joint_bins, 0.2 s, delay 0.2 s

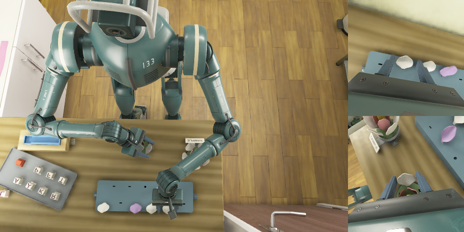R joints 57 29 -74 122 -124 68 14, 363 47 60, 18 56 -81, 95 -30 0, 50. L joints 57 26 -58 90 -144 84 51, 598 132 54, 52 0 -86, 1 -100 1, 58. Torso joints 392. Base. Camera 489 152 1087, -26 0 -97, -3 100 0

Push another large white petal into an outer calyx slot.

128 128 128 128 129 128 128 116 128 128 128 127 128 127 128 88 128 128 128 128
